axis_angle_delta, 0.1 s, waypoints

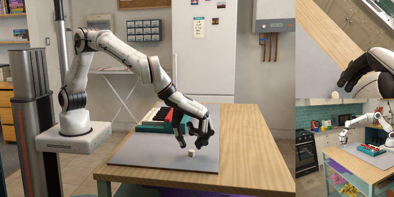R 677 -319 61, 0 0 -100, 97 26 0, 30, tips 21 41 176, 34 92 178, 9 92 178, -14 57 93, -30 55 84. Base. Camera 766 -1240 434, -24 94 -22, 97 24 -3

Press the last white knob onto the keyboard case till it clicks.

position: 0.0 0.1 0.0; rotation: -0.47 -0.14 -0.87 0.3; gripper: 3.0; thumb: 0.0 0.0 0.0; index: 0.0 0.0 0.0; middle: 0.0 0.0 0.0; ring: 0.0 0.0 0.0; little: 0.0 0.0 0.0
base: 0.1 0.0 0.0
